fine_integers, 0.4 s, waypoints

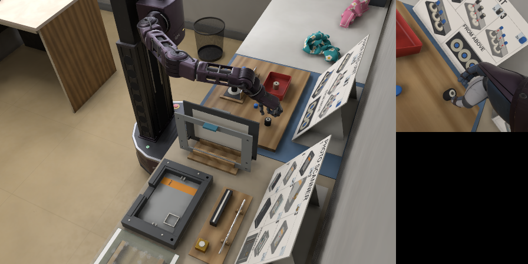R 657 -300 81, 0 1 -100, 96 27 0, 35, tips 12 16 105, 20 63 106, 5 63 105, -8 34 55, -18 33 50. Base. Camera 901 -1339 1130, -32 59 -74, 91 42 -6
65741,-30038,8094,-18917,-25047,-69,3454,1245,1566,10459,2025,6307,10565,532,6253,10507,-816,3379,5550,-1760,3298,4988,0,0,0

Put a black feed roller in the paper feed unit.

65580,-30158,4857,-18952,-25062,-55,3449,1235,1578,10459,2023,6363,10560,535,6311,10552,-819,3386,5537,-1815,3306,4924,-4,-16,-1
